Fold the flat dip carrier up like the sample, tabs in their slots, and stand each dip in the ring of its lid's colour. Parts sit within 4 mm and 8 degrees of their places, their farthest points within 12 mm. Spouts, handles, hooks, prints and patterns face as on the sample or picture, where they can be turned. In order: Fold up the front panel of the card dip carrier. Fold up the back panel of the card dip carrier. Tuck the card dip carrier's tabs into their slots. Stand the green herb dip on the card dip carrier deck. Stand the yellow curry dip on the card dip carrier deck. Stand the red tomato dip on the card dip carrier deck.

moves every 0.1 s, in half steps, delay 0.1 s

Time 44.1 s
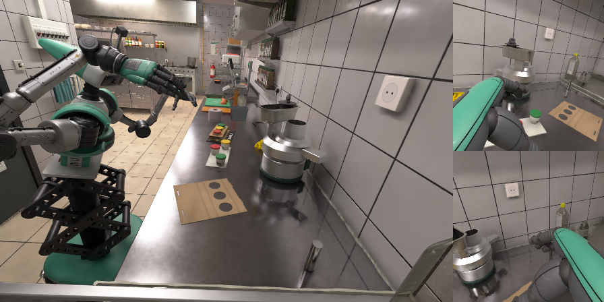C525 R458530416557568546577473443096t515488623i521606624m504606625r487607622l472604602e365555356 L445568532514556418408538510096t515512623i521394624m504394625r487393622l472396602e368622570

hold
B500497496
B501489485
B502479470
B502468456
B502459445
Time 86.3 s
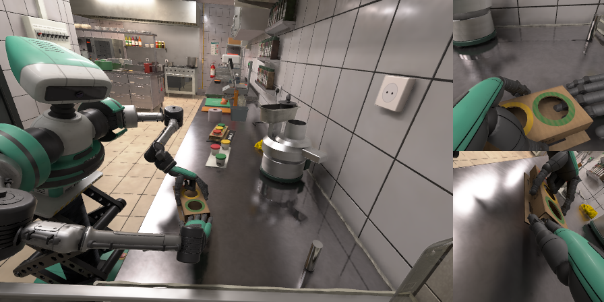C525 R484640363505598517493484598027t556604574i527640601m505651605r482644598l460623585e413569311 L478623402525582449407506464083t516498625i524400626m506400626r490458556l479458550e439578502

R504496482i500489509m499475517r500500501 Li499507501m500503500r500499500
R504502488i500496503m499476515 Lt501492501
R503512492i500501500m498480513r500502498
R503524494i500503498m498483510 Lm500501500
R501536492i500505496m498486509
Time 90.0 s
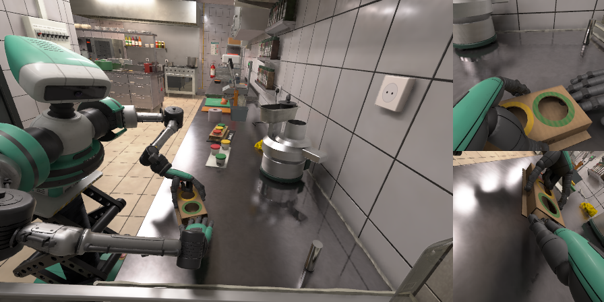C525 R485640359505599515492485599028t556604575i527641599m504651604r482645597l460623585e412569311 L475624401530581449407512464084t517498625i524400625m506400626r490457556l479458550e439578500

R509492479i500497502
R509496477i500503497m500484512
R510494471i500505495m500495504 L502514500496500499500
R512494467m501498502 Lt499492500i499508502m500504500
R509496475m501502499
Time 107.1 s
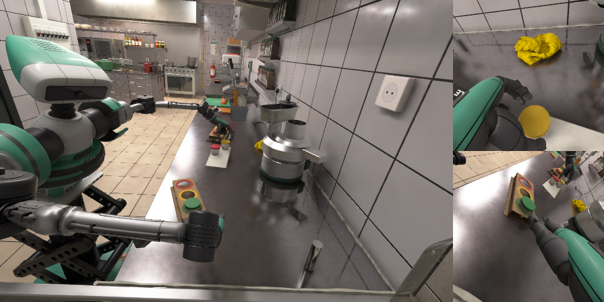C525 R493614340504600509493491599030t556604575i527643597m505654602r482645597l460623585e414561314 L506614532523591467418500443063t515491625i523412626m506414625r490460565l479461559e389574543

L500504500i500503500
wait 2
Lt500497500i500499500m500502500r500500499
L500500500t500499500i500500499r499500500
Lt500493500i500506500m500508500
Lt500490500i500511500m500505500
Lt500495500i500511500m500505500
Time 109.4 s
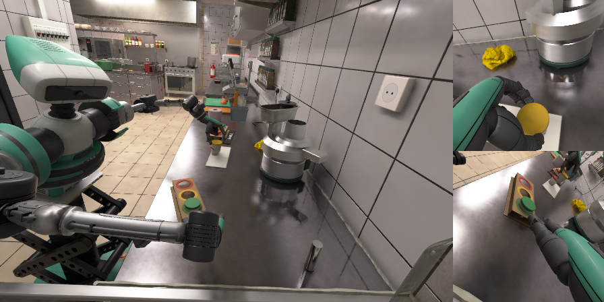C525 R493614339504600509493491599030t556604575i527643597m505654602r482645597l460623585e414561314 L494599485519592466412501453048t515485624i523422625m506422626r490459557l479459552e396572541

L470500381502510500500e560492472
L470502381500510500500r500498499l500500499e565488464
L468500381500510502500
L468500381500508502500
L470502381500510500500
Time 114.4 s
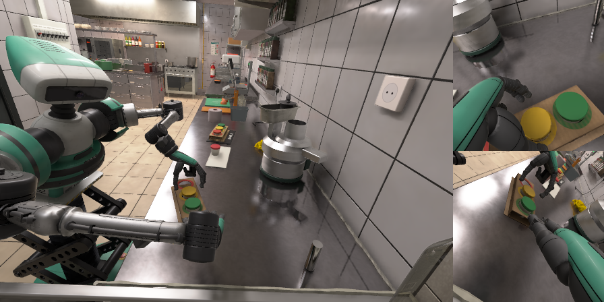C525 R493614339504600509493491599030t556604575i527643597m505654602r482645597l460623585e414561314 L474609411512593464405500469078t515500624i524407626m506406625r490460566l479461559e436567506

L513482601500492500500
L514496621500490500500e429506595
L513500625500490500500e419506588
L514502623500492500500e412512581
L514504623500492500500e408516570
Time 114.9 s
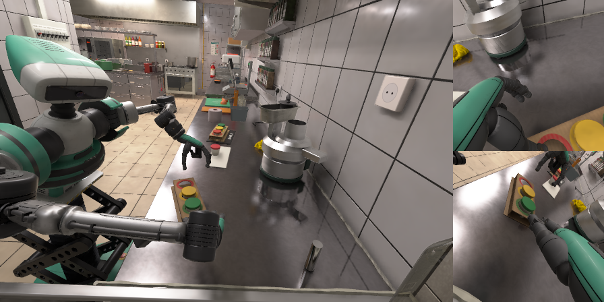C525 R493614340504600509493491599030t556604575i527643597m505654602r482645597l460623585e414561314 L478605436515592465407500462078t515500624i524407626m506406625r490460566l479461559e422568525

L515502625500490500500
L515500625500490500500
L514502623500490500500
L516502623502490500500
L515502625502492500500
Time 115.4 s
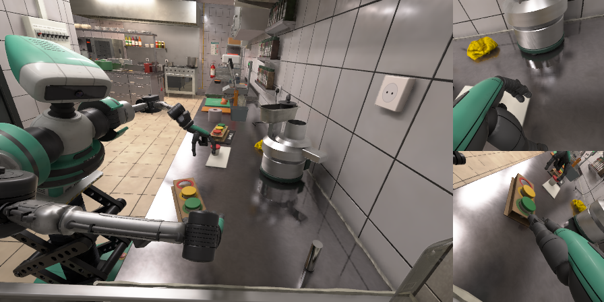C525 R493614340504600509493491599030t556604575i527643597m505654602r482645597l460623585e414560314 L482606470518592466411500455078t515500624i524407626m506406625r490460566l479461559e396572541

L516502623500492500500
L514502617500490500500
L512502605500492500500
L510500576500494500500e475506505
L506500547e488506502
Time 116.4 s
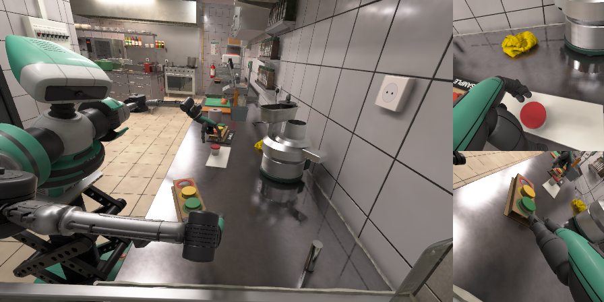C525 R493614339504600509493491599030t556604575i527643597m505654602r482645597l460623585e414561314 L487606509520592467416500446078t515500624i524407626m506406625r490460566l479461559e378574545

hold
hold
L511510506t500495500i500504500m500506500
L520522513i500510500m500510500
L524530515500498500500t500495500m500505500
L522532513t500495500i500504500m500505500
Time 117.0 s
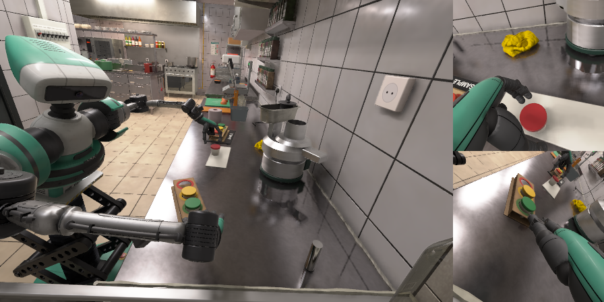C525 R493614339504600509493491599030t556604575i527643597m505654602r482645597l460623585e414561314 L489609511520592468416500446070t515496624i524412626m506412625r490460566l479461559e379574545

L513532508t500495500i500501500
L504528503t500499500m500501500
L500514500t500495500i500504500m500502500r500499499
L500504500t500498500i500501500m500501500r500499500
Lt500496500i500501500m500502500
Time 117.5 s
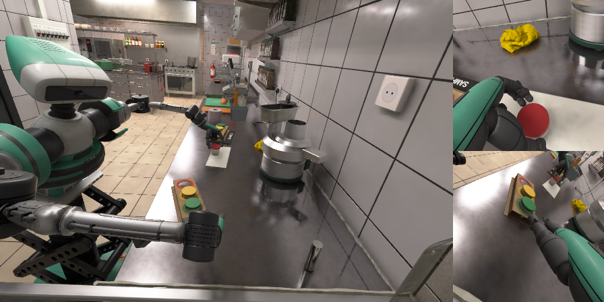C525 R493614339504600509493491599030t556604575i527643597m505654602r482645597l460623585e414561314 L493616512521592468416500446060t515491624i524417626m506416625r490460566l479461559e381574545

Lt500501500i500498500m500499500r500500501
Lt500498500i500503500m500503500
L500500500t500493500i500509500m500508500
Lt500498500i500500499m500501500
Lt500494499i500501499m500502499r500500499
Lt501489499i499503499m500502499r500500497l500500497
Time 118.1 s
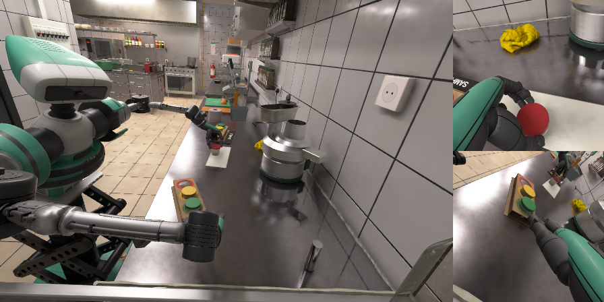C525 R493614339504600509493491599030t556604575i527643597m505654602r482645597l460623585e414561314 L493616512521592468416500446051t515487625i524421626m506421625r490460566l479461559e381574545

Lt500489499i499506500m500505499
L500498500t500489499i499507500m500506499r500500497
L498484498i500508500m500507499r500500497l501499498
L499464496t501489499r500500497l501499498
L497440492r500500497l501499498
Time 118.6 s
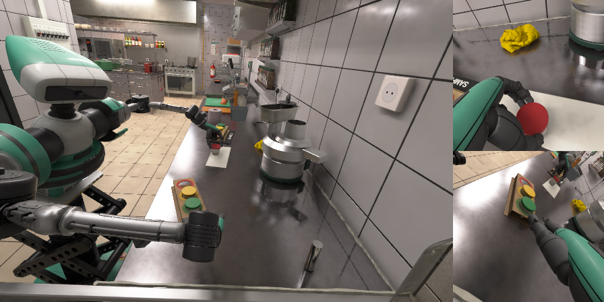C525 R493614339504600509493491599030t556604575i527643597m505654602r482645597l460623585e414561314 L493615512521592468416500446048t515484624i524421625m506421625r490460562l479460556e381574545

L494426481i499506499r500500497l500500498
L486434454500504500500
L478454424502508500500m500505499r500499497l500500498
L471476399502510500500
L467494383500510500500
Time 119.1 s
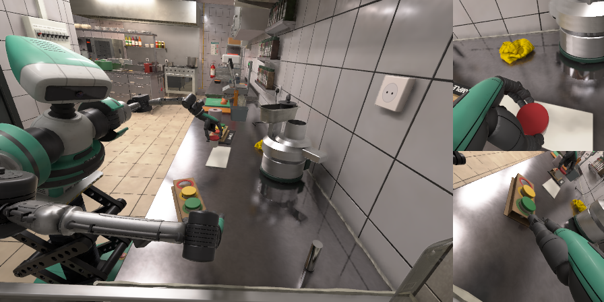C525 R493614340504600509493491599030t556604575i527643597m505654602r482645597l460623585e414561314 L489599500520593468414500449048t515485624i524422625m506422625r491459558l479460552e386573544

L466504378500510502500r499499499l500499499
L464504378500512502500e554492487
L464502378500512500500e559486482
L464500378502512500500r500498499e570484473
L464502380502512502500e580484462
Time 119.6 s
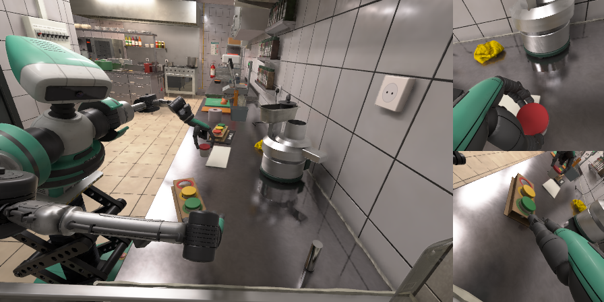C525 R493614339504600509493491599030t556604575i527643597m505654602r482645597l460623585e414561314 L480600469517593466410500456048t515485624i524422625m506422625r490458556l478459551e397571541

L466504380500512502500e583486455
L469506389500510500500e579486450
L473510401500508500500e571488449
L475516418500506500500
L479522433
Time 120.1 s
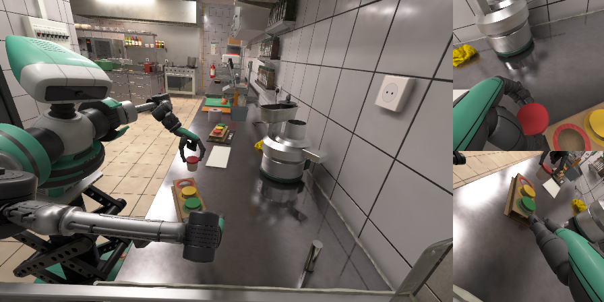C525 R493614339504600509493491599030t556604575i527643597m505654602r482645597l460623585e414561314 L471602436513593466406500466048t515485624i524422625m506422625r490457556l478459551e421567525

L483522449
L489516464
L494508481
hold
hold
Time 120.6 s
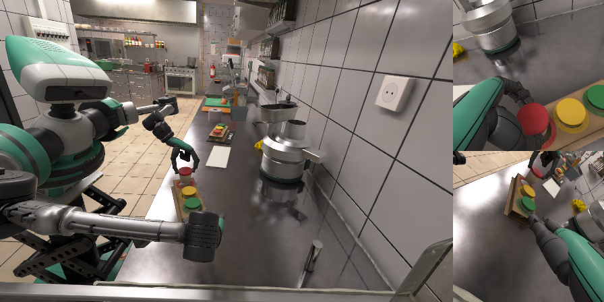C525 R493614339504600509493491599030t556604575i527643597m505654602r482645597l460623585e414561314 L467606426512593466406500466048t515485624i524422625m506422625r490457556l478459551e428568518

hold
L500510500t502490499i500504500m499504500
L500522500t502491499i500503500m499503500
L502532502t502492499
L502536502t501493499m500503499r500501501e497508508
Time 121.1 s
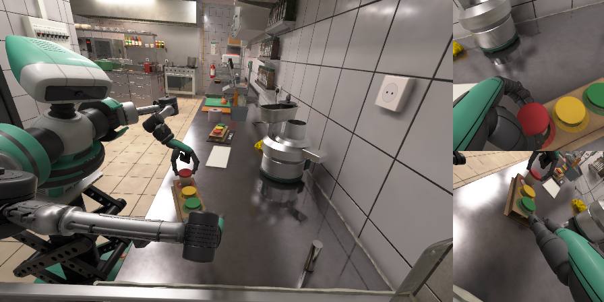C525 R493614339504600509493491599030t556604575i527643597m505654602r482645597l460623585e414561314 L467609425512593466406500466048t516485624i524421626m506422626r490457556l478459551e428569518

L502532502498502500500t500494499l500500501
L500526502r500501502
L498524502500500500500m500502500l500500502
L500518500t500494500
Li500503500r500500501
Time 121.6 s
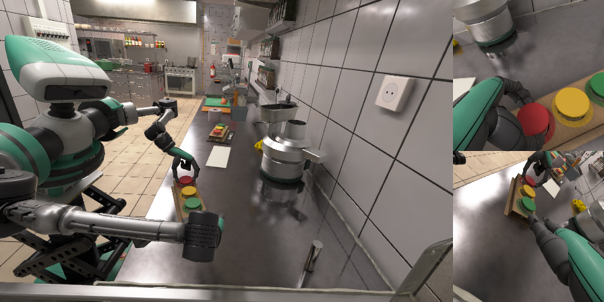C525 R493614339504600509493491599030t556604575i527643597m505654602r482645597l460623585e414560314 L468618426512593466406500467049t516485624i524421626m506422625r490458558l478459553e427572519

Ll501501501
L500502500
hold
Lt500495500i499502500m500501500
Lt500498500i500501500
Lt500501500i500499500m500499500
Lt500501500i500499500m500498500
Lt500502500i500498500m500497500
Lt500502500i500497500m500496500
Lt500506500i500494500m500492501r500500501l500500501
Lt500510500i500490500m500485500r500500502l500501502
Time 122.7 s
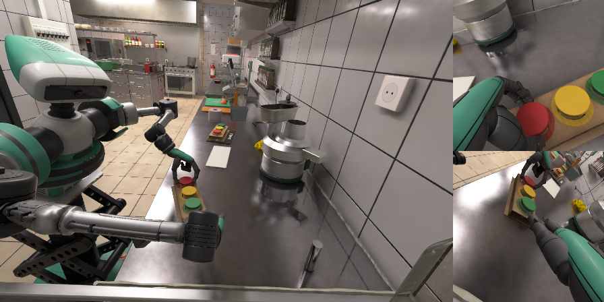C525 R493614339504600509493491599030t556604575i527643597m505654602r482645597l460623585e414560314 L468618426512593466406500467054t516489625i524418626m506420625r490458559l479460554e427572519

Lt500510500i500489500m500482500r500500503l500501504
Lm500483499r499500503l500501504
Lm500496500
Lm500503500r500500502
Lm500506501r500500502l501500501
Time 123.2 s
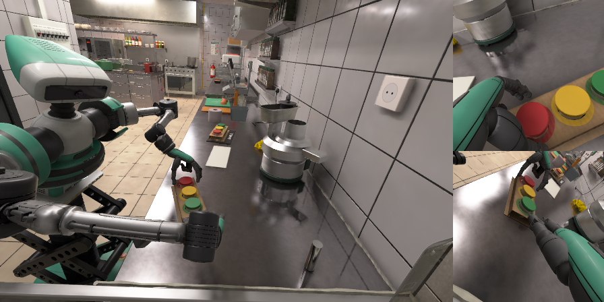C525 R493614339504600509493491599030t556604575i527643597m505654602r482645597l460623585e414560314 L468619426512593466406500467080t515500625i524406626m506402625r490458563l478461558e427573519

hold
Lr500501501
Lr500501501
L500498500
L500496500r500501501
L500492500
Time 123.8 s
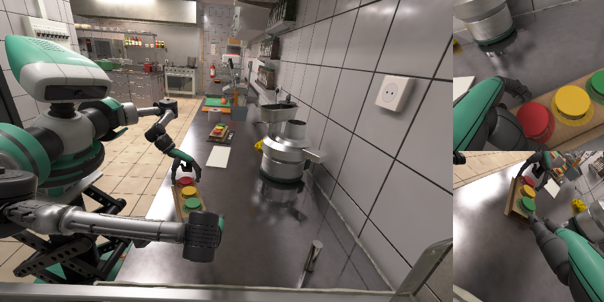C525 R493614339504600509493491599030t556604575i527643597m505654602r482645597l460623585e414560314 L468618426512593466406500467078t515500625i524406626m506407626r490459565l479461559e427572519

L500480500
L498464502
L494442517
L487428535
L476434559
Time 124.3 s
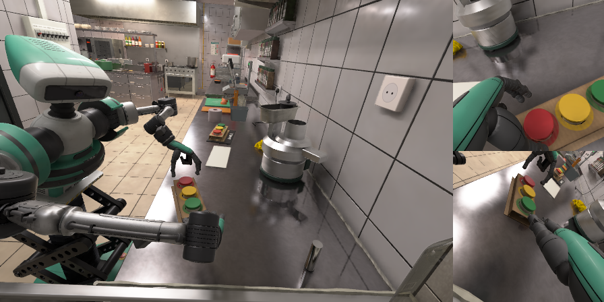C525 R493614339504600509493491599030t556604575i527643597m505654602r482645597l460623585e414560314 L467606430512593466406500467078t515500625i524406626m506407626r490460566l479461559e424569523

L470446573
L475462563
L482476542
L491488519
hold
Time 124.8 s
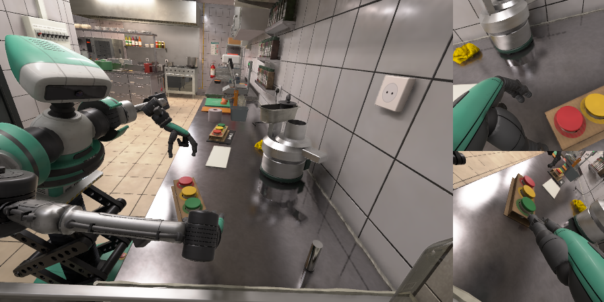C525 R493614340504600509493491599030t556604575i527643597m505654602r482645597l460623585e414560314 L461597443512593465406500467078t515500625i524406626m506407626r490460566l479461559e410568534

hold
hold
hold
hold
L500500500
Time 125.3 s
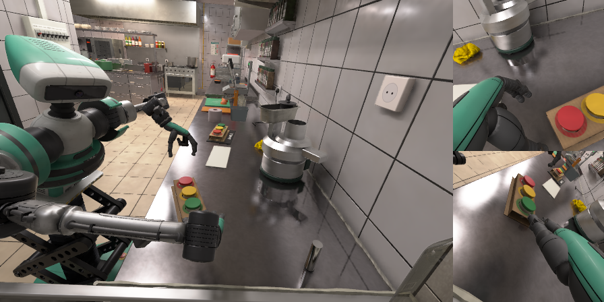C525 R493614339504600509493491599030t556604575i527643597m505654602r482645597l460623585e414560314 L461597443512593465406500467078t515500625i524406626m506407626r490460566l479461559e411568534

hold
hold
hold
hold
hold
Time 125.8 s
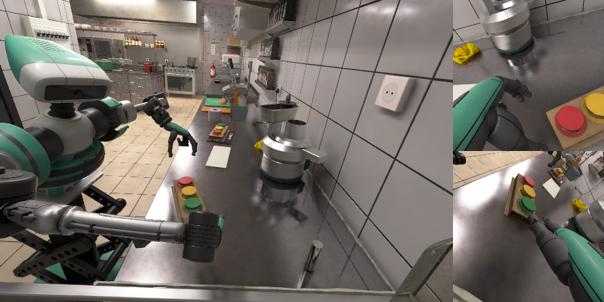C525 R493614339504600509493491599030t556604575i527643597m505654602r482645597l460623585e414560314 L461597443512593465406500467078t515500625i524406626m506407626r490460566l479461559e411568534

done
